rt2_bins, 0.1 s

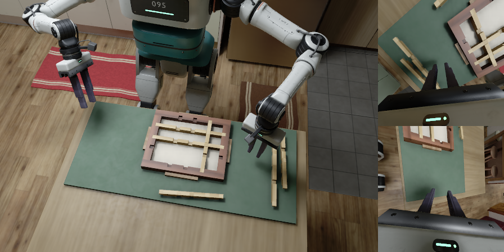R 426 -206 153, 46 27 -85, 89 -16 43, 40. L 454 413 88, 0 -1 -100, -38 -93 1, 24. Base. Camera 1028 302 1132, -51 -11 -85, -22 97 0

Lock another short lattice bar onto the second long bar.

0 128 128 128 128 128 128 176 129 145 128 128 128 146 208 128 128 128
